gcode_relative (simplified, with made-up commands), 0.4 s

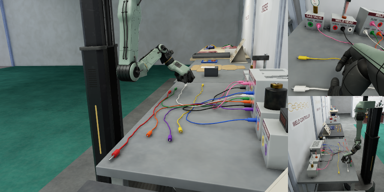R 319 288 48, 16 37 -91, 89 -45 -3, 9, tips 22 36 129, 24 77 130, 8 53 90, -13 48 79. Base. Camera 410 -1217 364, -23 94 -25, 97 23 -5

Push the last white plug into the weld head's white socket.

G91 G1 X-19.6 Y33.3 Z-15.5 A2.3 B-1.7 C4.5 S9.9
